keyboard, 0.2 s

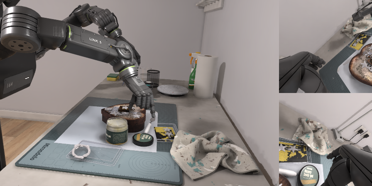R 21 286 732, -1 100 1, 78 1 -62, 60, tips 12 -11 103, 13 87 104, 5 36 62, -8 34 55, -18 33 50. L -49 179 995, 0 100 0, -99 0 12, 81, tips 13 10 103, 18 -89 104, 3 -90 105, -11 -90 102, -24 -88 86. Camera 397, 1 29 96, 100 -5 0

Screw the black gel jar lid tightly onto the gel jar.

R> d3 f15 s6 e1 x1
